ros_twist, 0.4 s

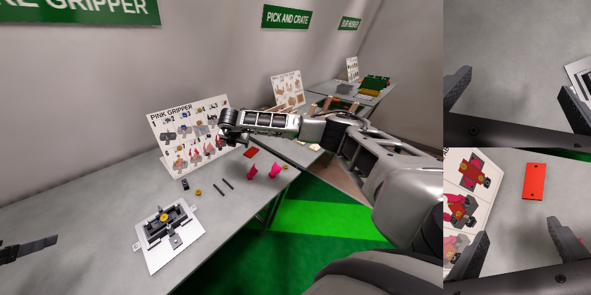R 563 -324 143, 39 -43 -81, -74 -67 0, 74. L 410 296 176, 55 -20 -81, -34 -94 0, 110. Base. Camera 118 -37 525, 71 -34 -61, -43 -90 0

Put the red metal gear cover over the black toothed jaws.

right_twist: {linear: {x: 0.081, y: -0.198, z: -0.042}, angular: {x: -0.02, y: 0.00, z: -0.54}}
right_gripper: {position: 0.074}
left_twist: {linear: {x: 0.000, y: 0.000, z: 0.000}, angular: {x: 0.00, y: 0.00, z: 0.00}}
left_gripper: {position: 0.110}
cmd_vel: {linear: {x: 0.000, y: 0.000}, angular: {z: 0.000}}
